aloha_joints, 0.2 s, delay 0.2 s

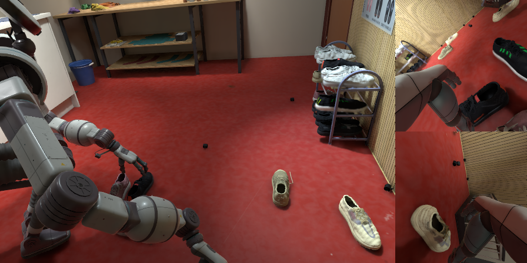R joints 55 67 -52 79 10 -74 72, 494 -814 154, -53 -51 -67, 69 -72 1, 107, tips 21 -6 153, 30 122 155, 6 122 154. L joints 49 33 -55 115 4 -54 16, 521 1 158, 8 8 -99, -70 72 0, 108, tips 21 7 153, 30 -123 154, 6 -122 155. Torso joints 49. Base. Camera 264 -1278 1109, 41 75 -51, 84 -53 -11
[0.859, 0.585, -0.959, 2.015, 0.078, -0.937, 0.284, 0.91, 0.021, 0.007, 0.153, 0.030, -0.123, 0.154, 0.006, -0.122, 0.155, 0.958, 1.177, -0.907, 1.373, 0.168, -1.293, 1.260, 0.90, 0.021, -0.006, 0.153, 0.030, 0.122, 0.155, 0.006, 0.122, 0.154, 0.049, 0.000, 0.000, 0.000]

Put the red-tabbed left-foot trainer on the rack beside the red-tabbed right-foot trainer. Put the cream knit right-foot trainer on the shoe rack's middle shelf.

[0.859, 0.585, -0.959, 2.015, 0.079, -0.935, 0.284, 0.91, 0.021, 0.007, 0.153, 0.030, -0.123, 0.154, 0.006, -0.122, 0.155, 0.958, 1.177, -0.907, 1.375, 0.167, -1.295, 1.261, 0.90, 0.021, -0.006, 0.153, 0.030, 0.121, 0.155, 0.006, 0.121, 0.154, 0.049, -0.004, -0.020, 0.000]
